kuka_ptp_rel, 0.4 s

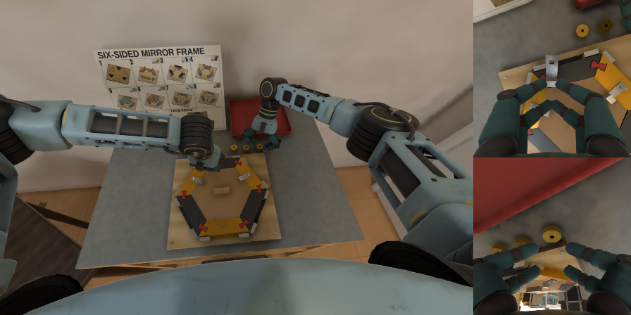R joints 71 21 -88 54 100 -89 148, 499 -121 25, -38 18 -91, -43 -90 0, 32, tips 19 -24 109, 19 24 109, -19 24 109, -19 -24 109. L joints 91 29 -108 116 -114 74 -13, 423 58 83, 27 1 -96, -27 -96 -9, 10, tips 19 12 130, 19 -14 130, -19 -6 128, -19 5 128. Torso joints 752. Base. Head -5 58. Camera 123 -6 587, 53 -5 -85, -9 -100 0

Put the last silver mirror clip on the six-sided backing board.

R: PTP_REL {A1 -0.02, A2 -0.03, A3 -0.01, A4 -0.05, A5 -0.01, A6 0.02, A7 -0.03}
R: GRIP(32.3)
L: PTP_REL {A1 5.44, A2 -3.60, A3 -5.31, A4 6.00, A5 0.56, A6 -2.27, A7 -32.88}
L: GRIP(0.0)
